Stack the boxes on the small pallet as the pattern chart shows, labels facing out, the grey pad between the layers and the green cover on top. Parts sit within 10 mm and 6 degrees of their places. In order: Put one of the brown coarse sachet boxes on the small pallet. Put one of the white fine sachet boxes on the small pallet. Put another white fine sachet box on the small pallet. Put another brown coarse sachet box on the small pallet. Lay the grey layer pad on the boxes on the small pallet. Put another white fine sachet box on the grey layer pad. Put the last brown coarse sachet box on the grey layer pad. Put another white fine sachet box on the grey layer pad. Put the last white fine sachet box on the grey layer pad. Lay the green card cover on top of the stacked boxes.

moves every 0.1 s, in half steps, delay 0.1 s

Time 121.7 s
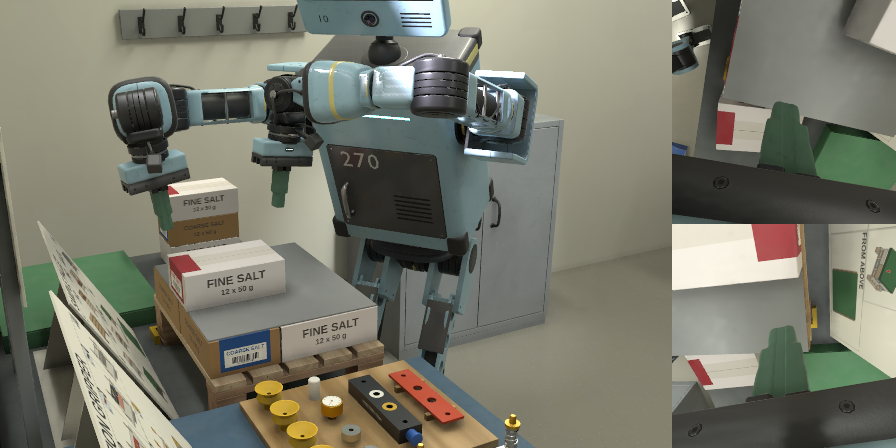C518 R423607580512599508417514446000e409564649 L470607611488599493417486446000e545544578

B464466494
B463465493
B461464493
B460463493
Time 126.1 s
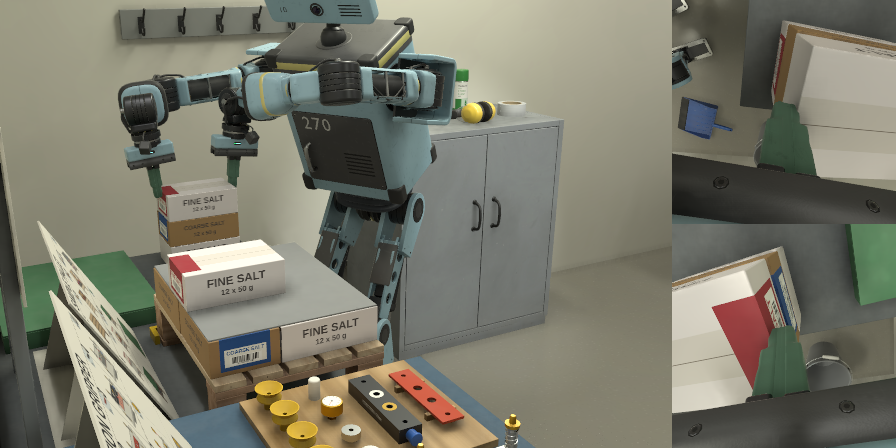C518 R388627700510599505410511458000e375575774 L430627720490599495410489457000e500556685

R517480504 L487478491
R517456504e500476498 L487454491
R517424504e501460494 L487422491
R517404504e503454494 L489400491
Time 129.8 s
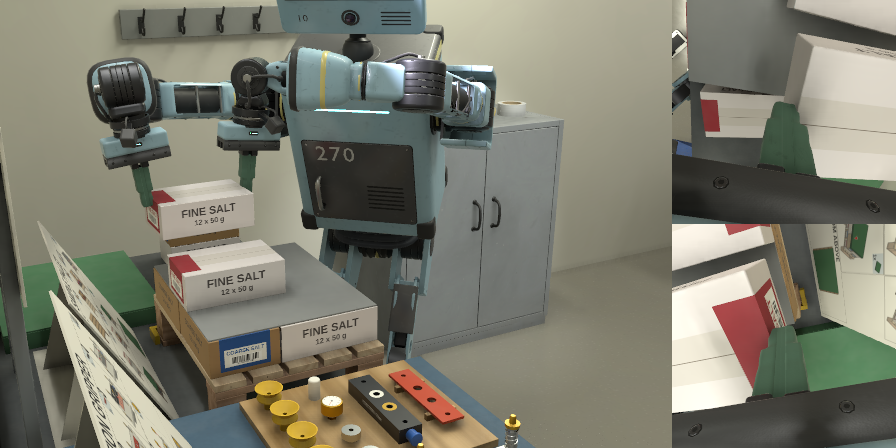C518 R415597581510599505411512456000e394560653 L456597603490599496412489455000e538546607

hold
hold
hold
hold
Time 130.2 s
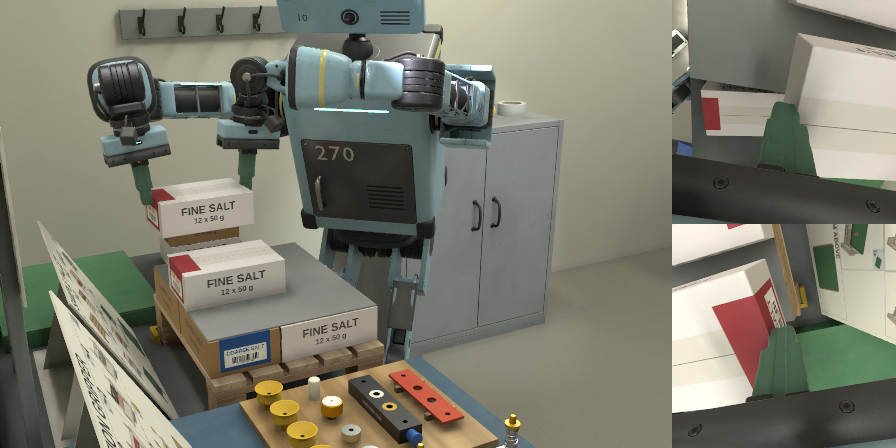C518 R414597582510599505411511456000e394560653 L456597604490599495411489455000e538546607

hold
hold
hold
R522510502501500494500 L498506486495504507500
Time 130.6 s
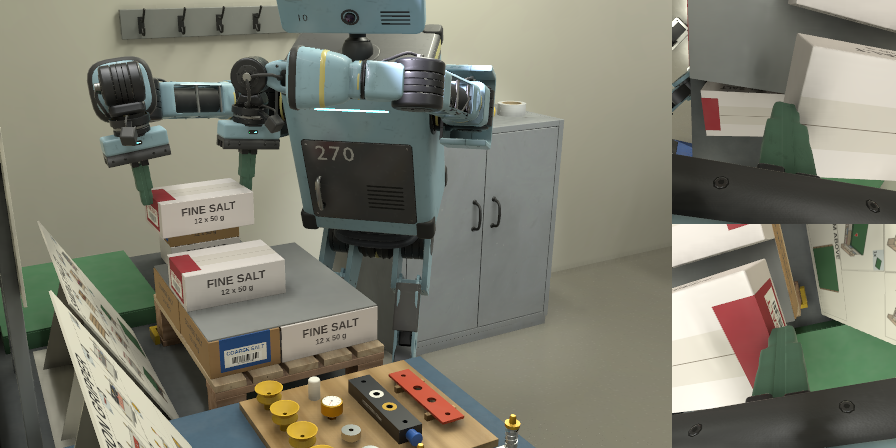C518 R414597582510599505411511456000e394560653 L456597604490599495411489455000e538546607

R528526501501504494500 L506522481494506505500
R525548503501504494500 L502544484
R519560504 L493558489497502506500
R517566504 L489562493
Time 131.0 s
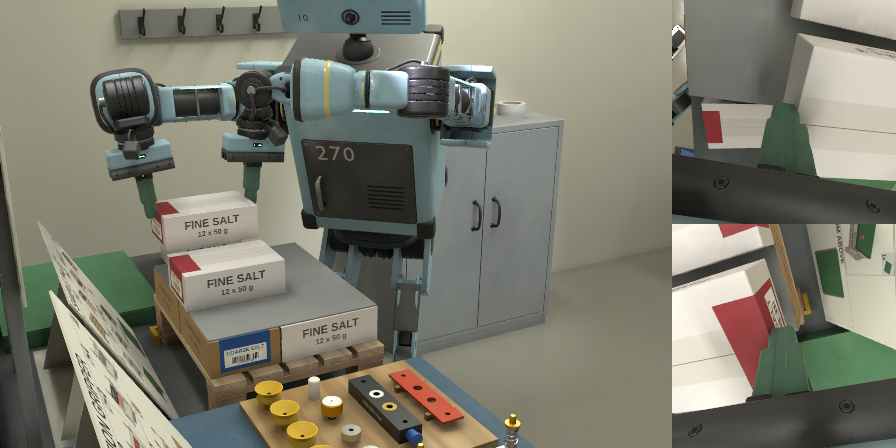C518 R416605582511599504410511459000e393563653 L459605602491599495410489458000e540550605

R518560502 L489556491
R522546498 L492542487e504518496
R524530495 L494526485
R522516498 L493512489
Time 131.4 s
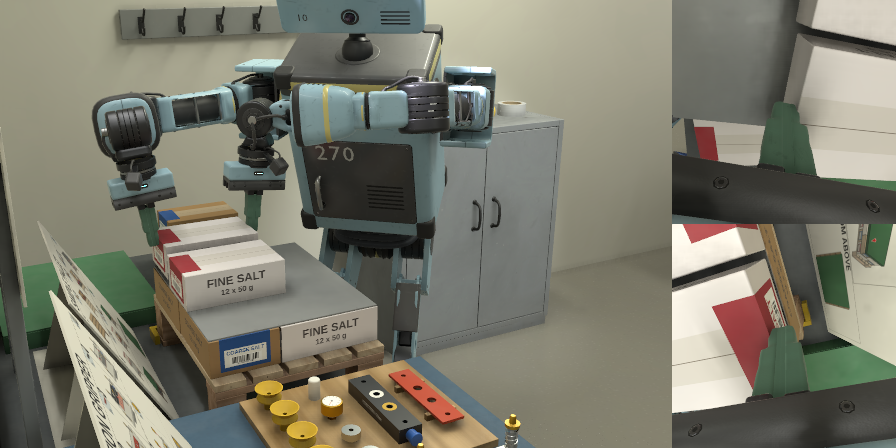C518 R416617581511599503410511459000e393570653 L459617600491599495410489458000e541557603

R520512502 L491508493
hold
R519500504
hold
hold
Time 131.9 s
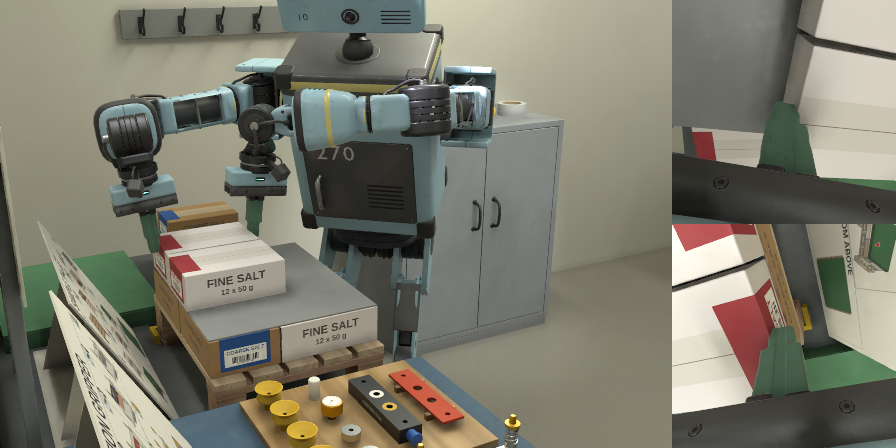C518 R416619580511599504410511459000e393571653 L459619600490599495410489458000e541558603

R510500503 L494496497
R502500500 L502496500497502506500
R494496497502500496500 L508492503496502504500
R487486495 L515484506
R485458496502500498500 L515458506
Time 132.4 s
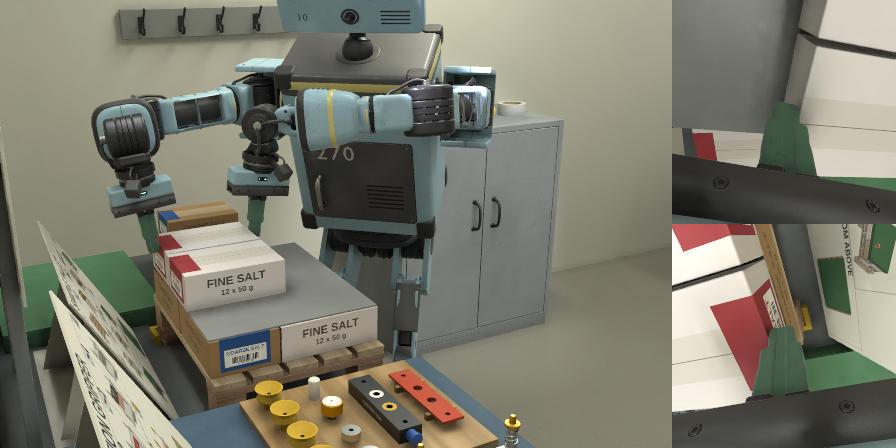C518 R416619580512599504410513458000e393571653 L460618601488599494410487459000e543557602

R496434496502498500500e509462491 L511434509500498502500
R518432500502488500500 L517432528502488502500
R541450505502474500500 L530450553502476500500e521454504
R559480509500464502500 L537482574500464500500
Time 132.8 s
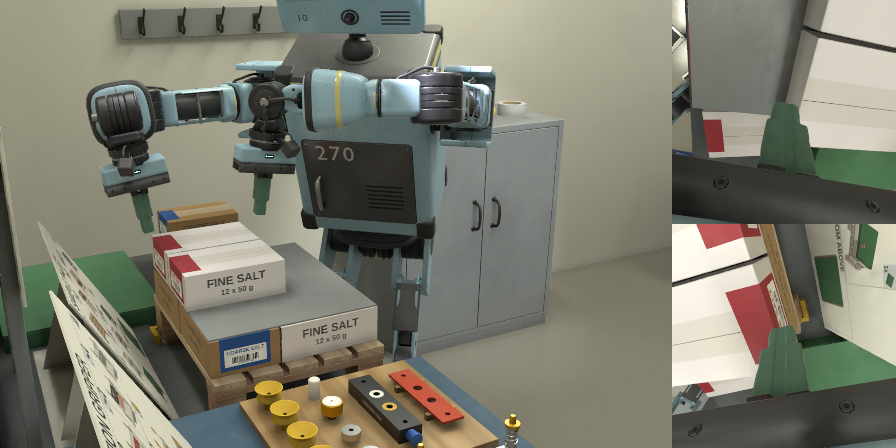C518 R415607579513599506412514455000e395565651 L463607604487599493412486455000e547551602

R570506510500460502500 L537510582500458500500
R561516509500466500500 L528516569500466500500
R541512507500478498500 L519512544500478500500
R521506504500488500500 L508506521502488500500
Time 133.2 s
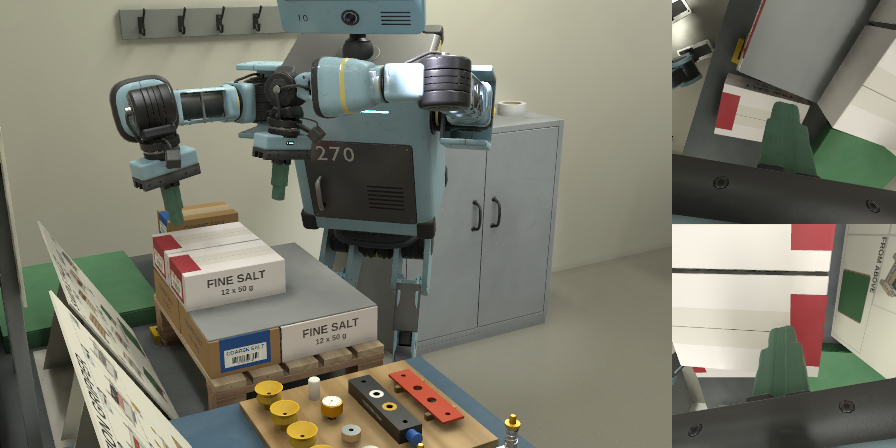C518 R429606581510599509426514434000e399565648 L471606620489599490427485434000e550545603

hold
R500500500 L500500500
hold
hold
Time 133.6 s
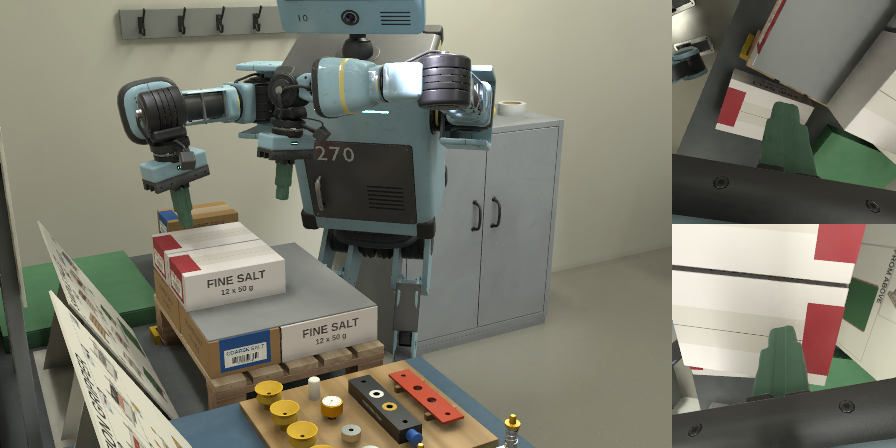C518 R431607582509599510430514430000e399566647 L472607623490599490430486430000e550545603

hold
B498499499
B492495495
B483489489
B474483484
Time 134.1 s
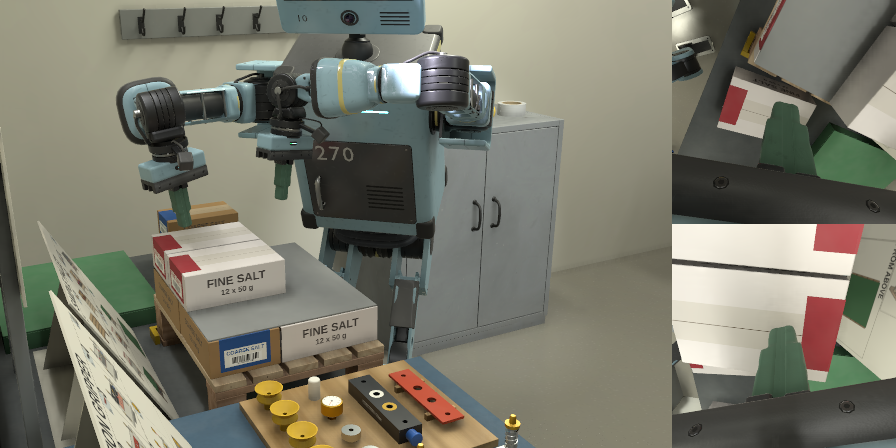C518 R429607586510599510429514431000e397566653 L470607626490599491429486431000e547545606

B466478479
B459474475
B453471472
B449469469
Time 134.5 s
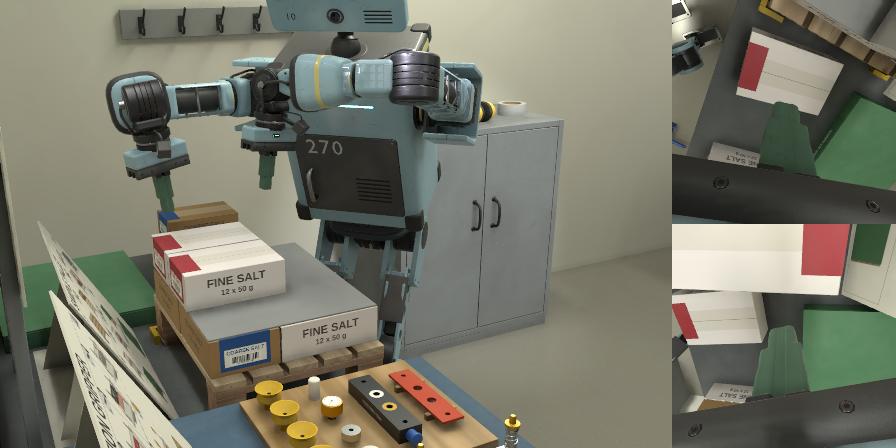C518 R416607609510599509425514436000e390566673 L459607646489599492425486435000e537545618

B447467467
B446466467
B446466467
B448468468
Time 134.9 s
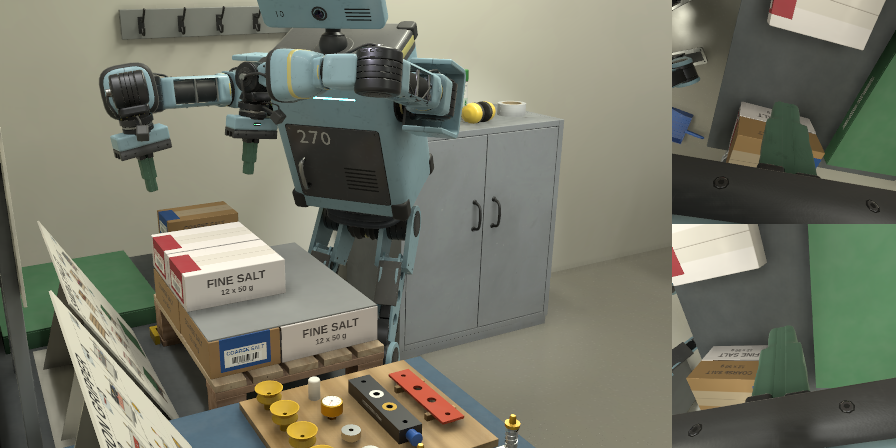C518 R399607646511599508419514443000e380566711 L446607679488599492419486443000e521545643

B451470470
B456473473
B463476477
L500500496500500500500 B470481481
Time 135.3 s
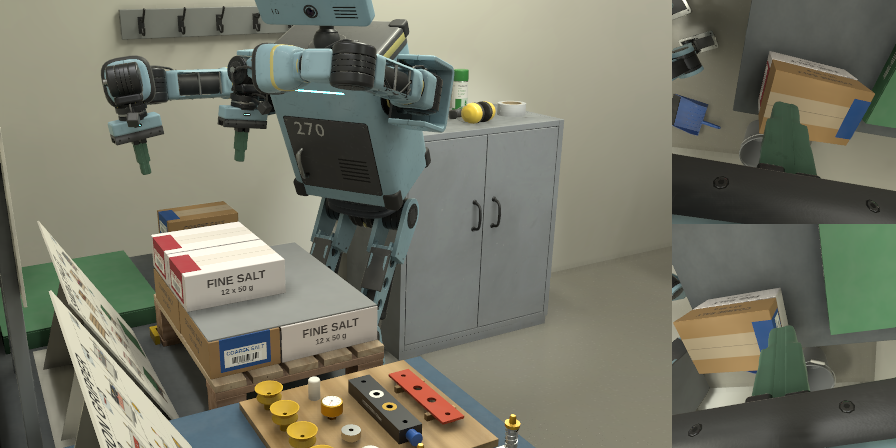C518 R387607681512599507414514451000e374566748 L437606709488599493414486451000e508545667

B478486486
B487491491
B495497497
hold
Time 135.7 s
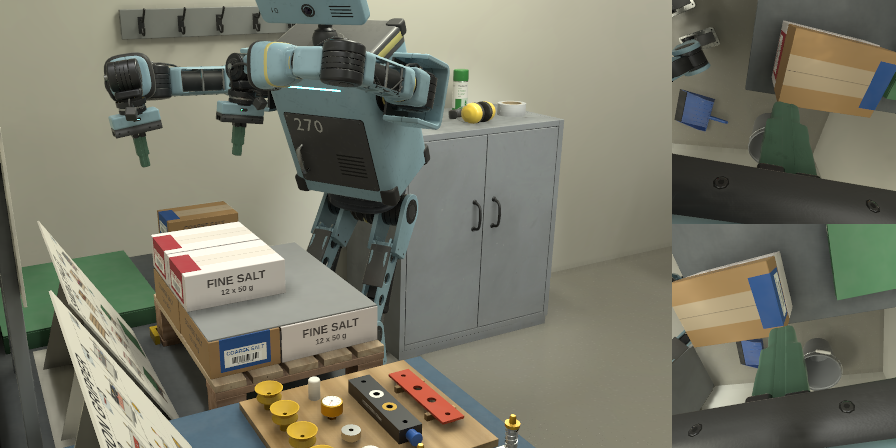C518 R383607695512599506412514454000e372566766 L434606722488599493412486454000e502545679

L502502496
hold
hold
hold
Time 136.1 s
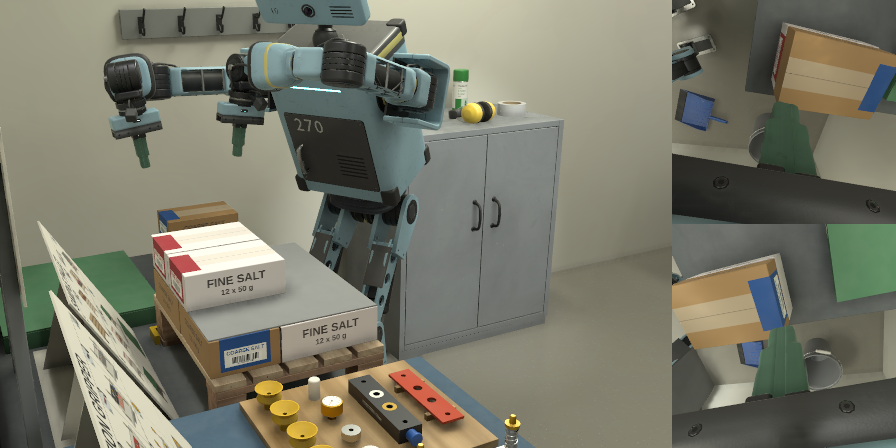C518 R383607694512599507412514454000e372566766 L434607721488599494413486454000e503545679

hold
hold
R500516502 L500514500
R500532504500502500500 L500532502500502500500
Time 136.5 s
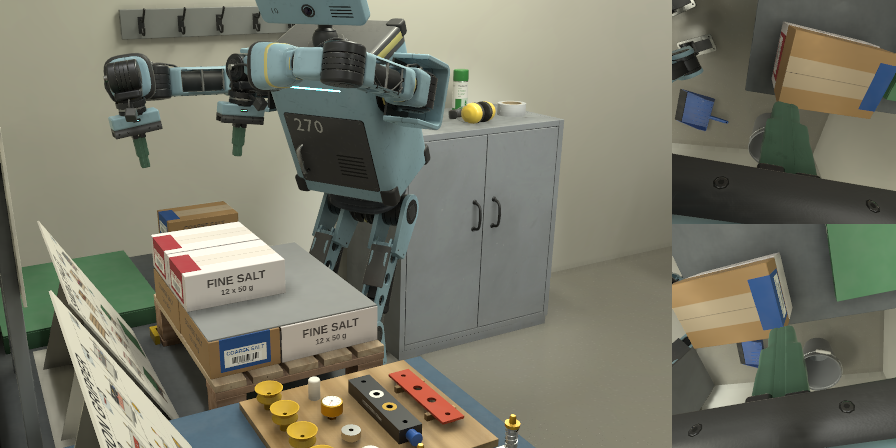C518 R383607694512599506412514454000e372566766 L434607721487599494413486454000e503545679

R499556506 L500556502
R499570508500504500500 L500570502500504500500
R501578510500504500500 L500578502
R501572510500504500500 L500574502500504500500e490534499
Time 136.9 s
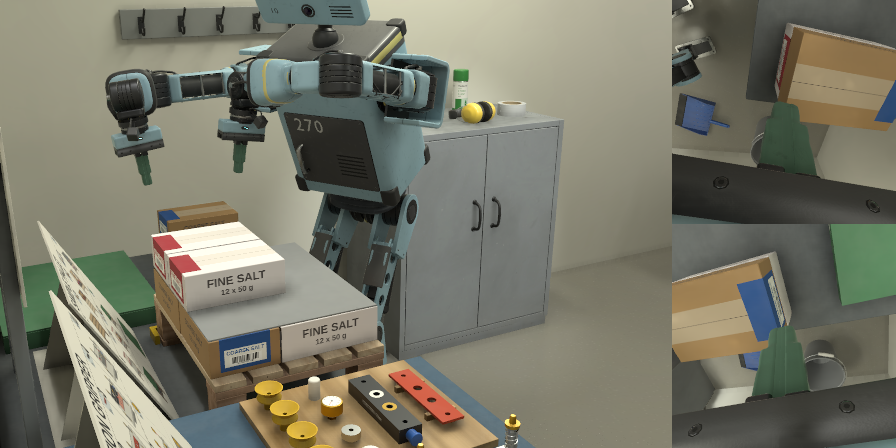C518 R383620696512599507411514456000e371572768 L434620722488599494411486456000e501551679

R501558508 L500558502
R500538504 L500538500
R500518502 L500518500
hold
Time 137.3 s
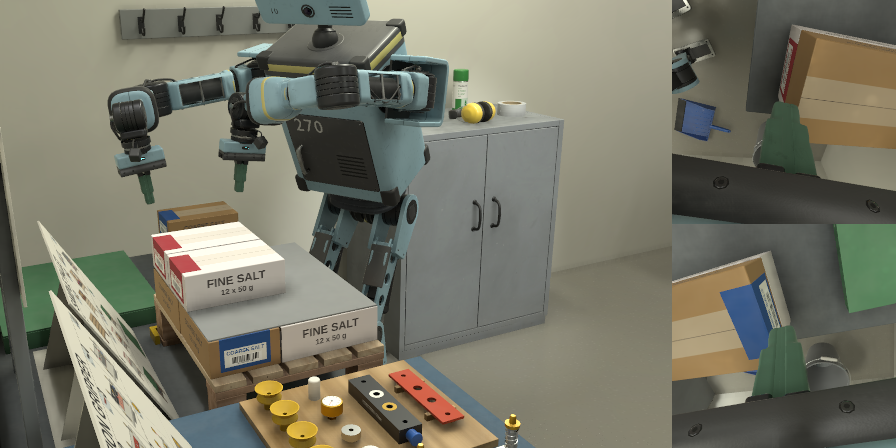C518 R384631697512599506411514457000e370578770 L434631722488599494411486457000e499557678

R500500500
hold
R500504500 L500504500
R502522502498502498500e498504504 L498522498500502500500
R504542504e499516506 L498542498
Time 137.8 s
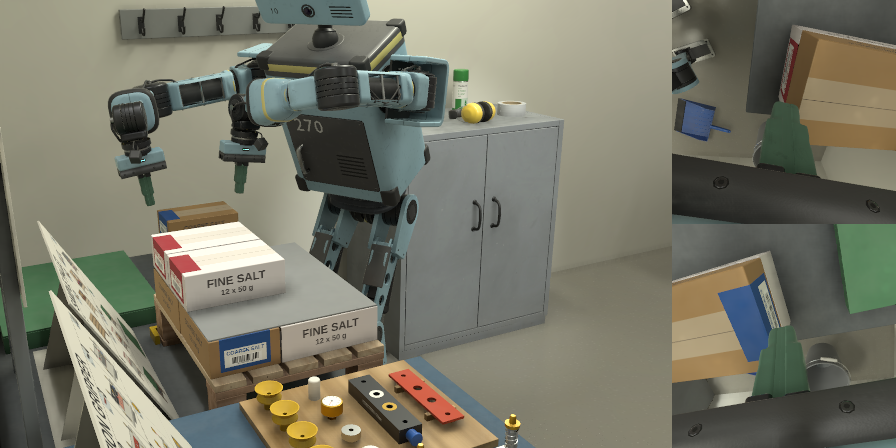C518 R384632697512599506411514457000e370579771 L434632722487599494411486457000e499558678

R507552505500502500500e501522506 L494554497
R511554507e500524504 L489552495
R515532506 L485530492
R519512510 L481512490
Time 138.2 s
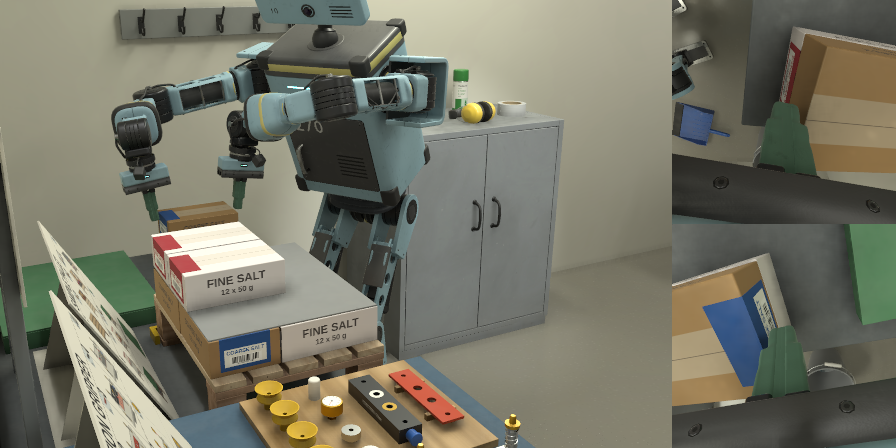C518 R386643699513599506410514458000e370582772 L433643721488599494410487458000e497564679

R521498510 L479500490500502502500
R519500508 L481500492
R519500506 L483498492
hold
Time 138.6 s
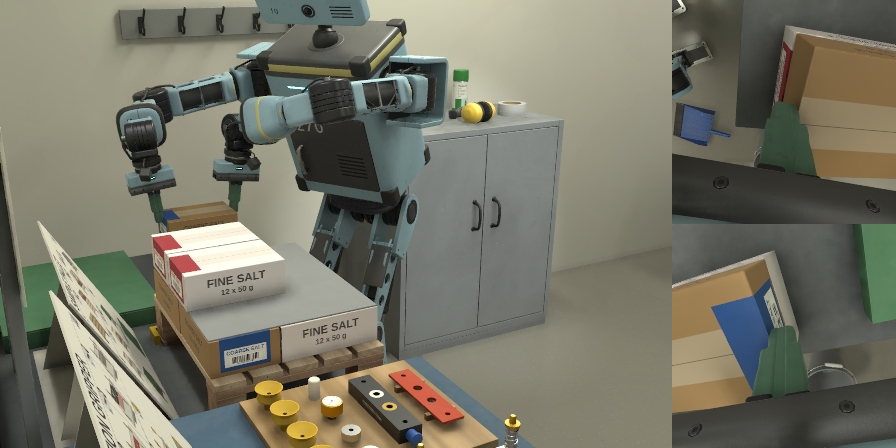C518 R388643700511599505410512459000e369583773 L430643720489599495410488459000e496566680

hold
R517480504 L485478494
R517456504 L485454494
R515424504 L487420491e508452499
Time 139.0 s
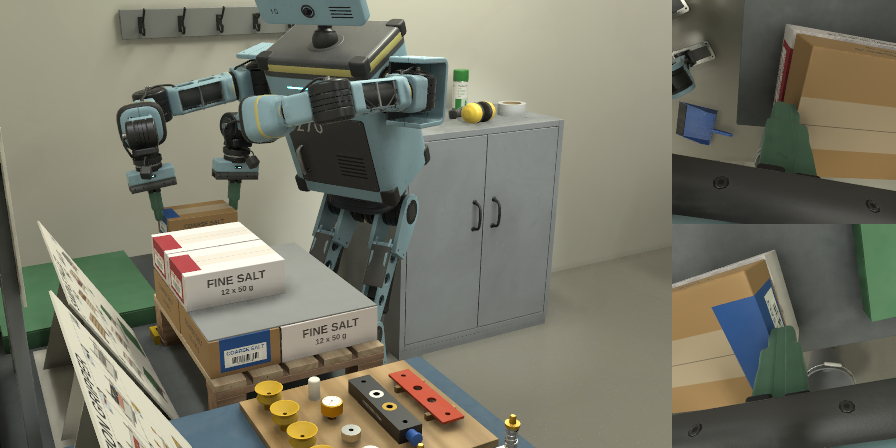C518 R388640700510599505410511459000e369583773 L430641720490599496410489459000e496565680

R517402506 L489398491e514438498
R517388506 L489384491e516434500
R517388506 L489382493
R517388506 L489382493
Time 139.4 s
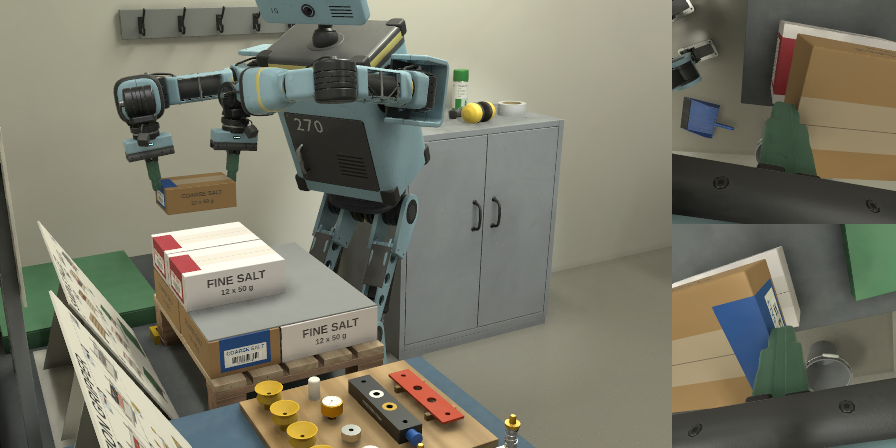C518 R388620700510599505410511459000e368574773 L430620720490599495410489459000e498554680

R519390504501500492500e505448491 L492386487497502506500
R528408495501512492500 L508404463497514506500
R541432487501526494500 L527430437499526506500
R552464480503536494500 L543462415499536506500
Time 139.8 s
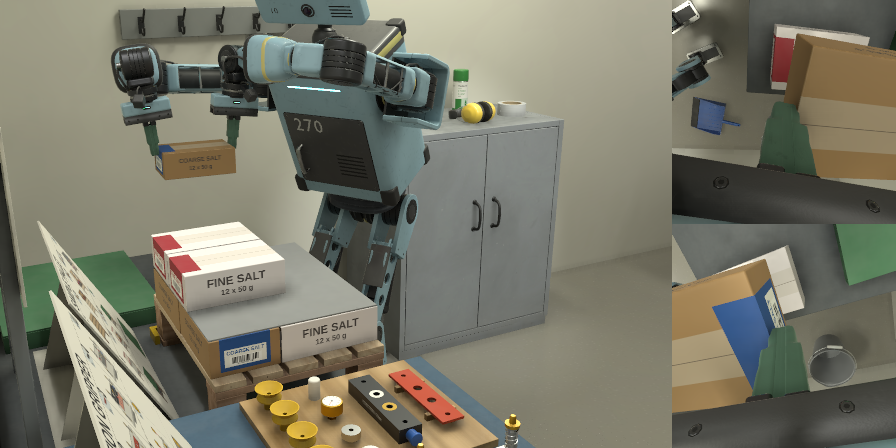C518 R389599699511599503407511466000e369564771 L433599716490599496407489466000e503544680

R560486475501542492500 L548482404499542508500e589514448
R564496475501544492500 L545492400499546508500e591518454
R568494476501544492500 L543494401501548506500e586520462
R574494476501544492500 L541494403501548506500
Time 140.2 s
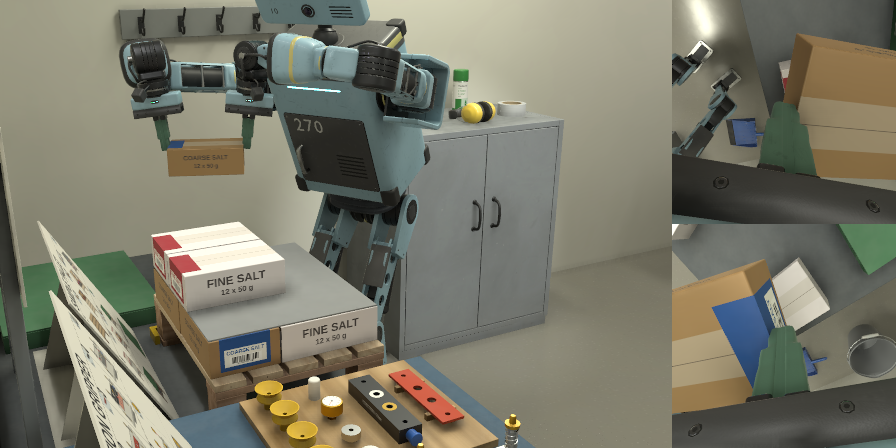C518 R398597694511599500401511498000e372561767 L445597696489599500401489497000e521546669

R577494473499546492500 L539494403501548508500
R581496473499546492500e523492471 L535492401499548508500
R585496470499548492500e527490469 L533494402501550506500
R591494468497548492500e532490462 L531494402501552506500
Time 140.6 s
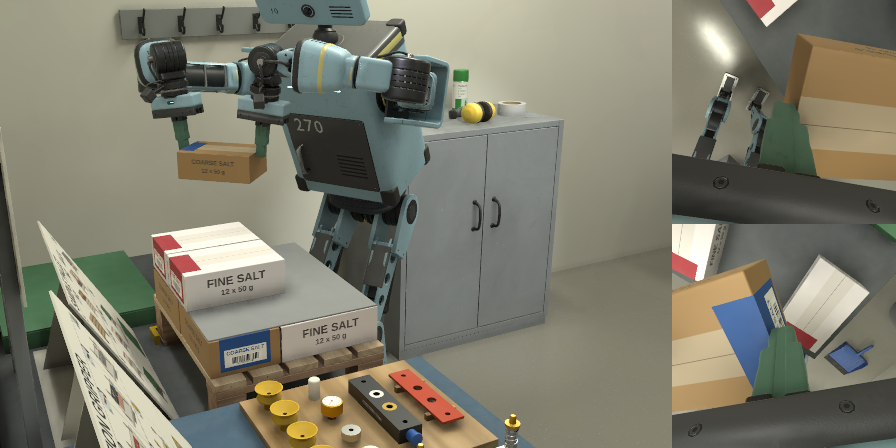C518 R410596689511599496406511533000e376560761 L456597674489599504406489531000e537552664

R597496465497550492500 L529496404501554506500
R602494462497552492500 L525494405503556508500
R604492458497552492500 L522494407503556508500
R606494456497550494500 L518496413503554506500e494502501
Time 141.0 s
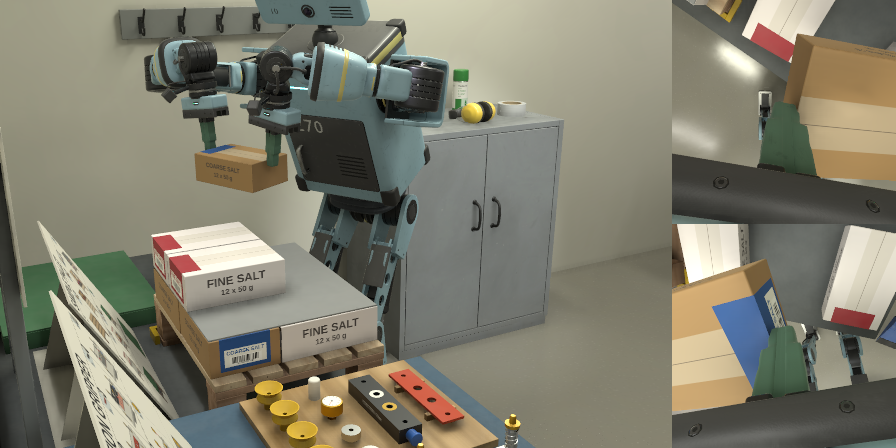C518 R428596682508599492426512566000e384558753 L465597651492599509425488565000e544556662

R604494456495548494500 L513494422503552506500
R584494460493540495500 L508494443503542506500
R561496469495528494500 L500496468502530504500
R536494480495514494500 L493496493502518504500
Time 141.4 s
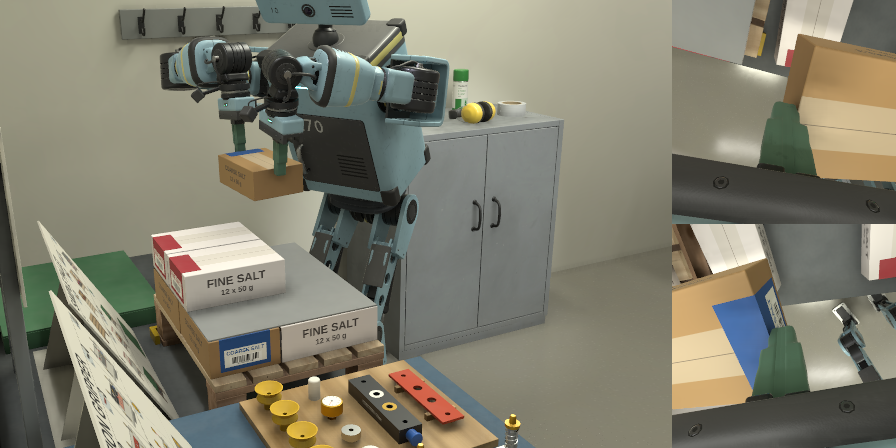C518 R445596675505599490451511586000e396556743 L471597634494599511449488585000e541556662

L489496509
hold
hold
hold
B501501500
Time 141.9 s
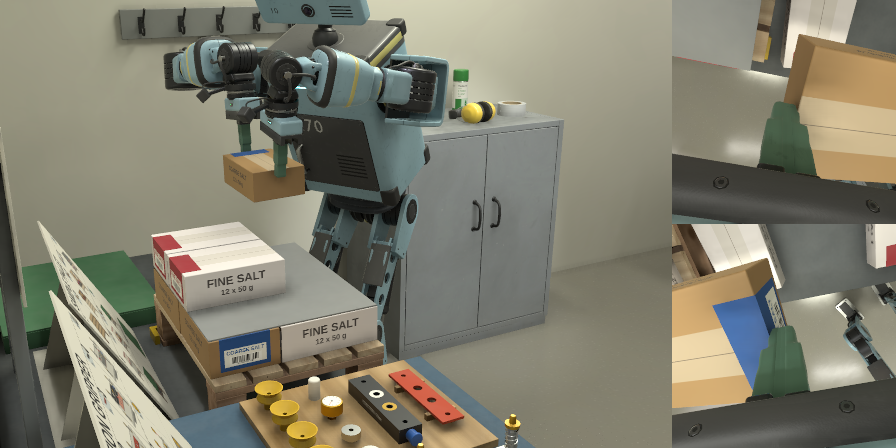C518 R447596675505599490454511588000e399555741 L471597632495599511453488588000e540556663

B504505500
B508510500
B513517500
B518523500
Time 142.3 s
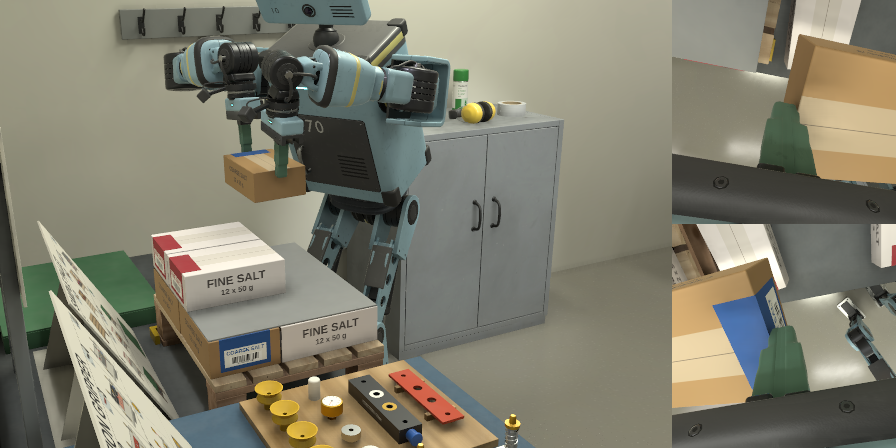C518 R448596672505599490454512588000e400555739 L472597629495599510453489588000e541556660

B522527500
B525530500
B527533500
B528535500
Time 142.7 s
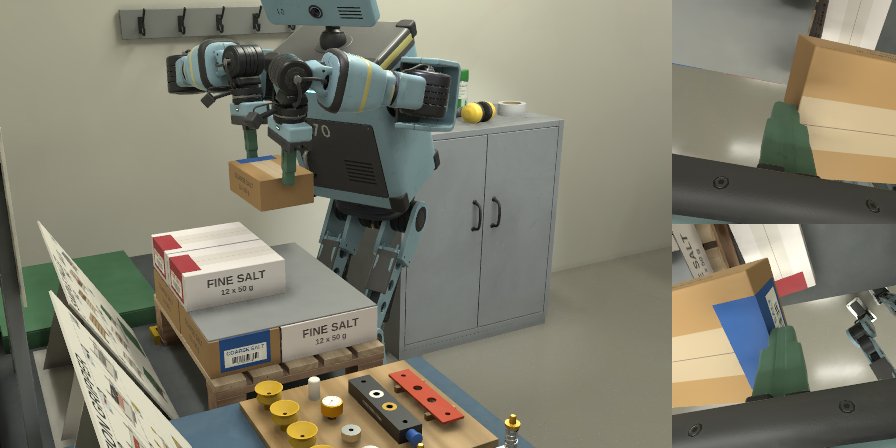C518 R454596654505599490454511588000e406555721 L478597611495599510453489588000e547556642

B528535500
B528534500
B526532500
L488494517 B523529500
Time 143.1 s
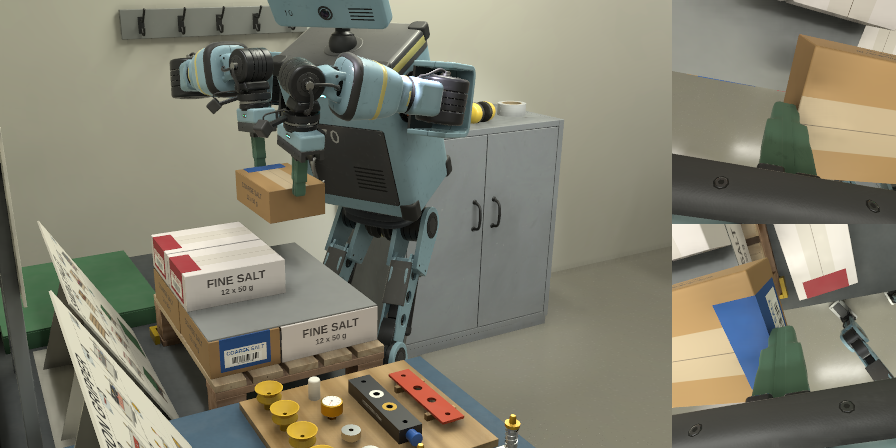C518 R460596637505599490454511588000e411555707 L483597595495599510453488588000e552556628

B520525500
B516520500
B512515500
B507509500
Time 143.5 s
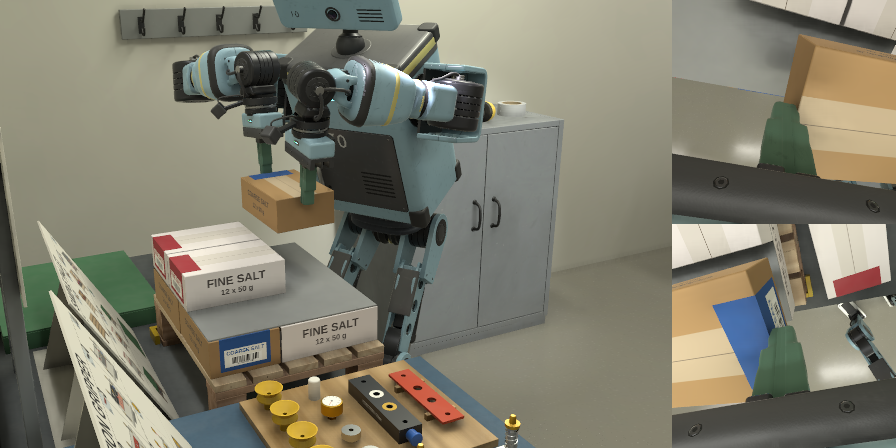C518 R464596625505599490454511588000e416555693 L488597582495599511453488588000e557556614

hold
hold
B500500500
hold
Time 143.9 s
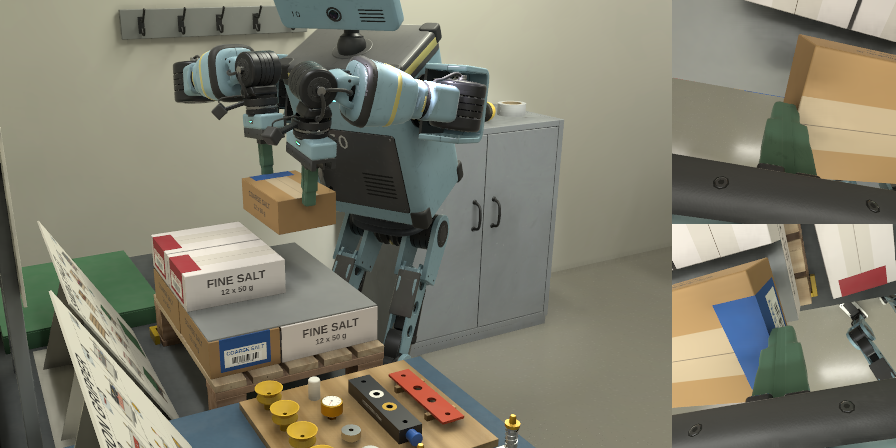C518 R464596624505599490454511588000e417556690 L488597581495599510453488588000e558556611

hold
hold
hold
R509512491494502499500 L488510515505506506500
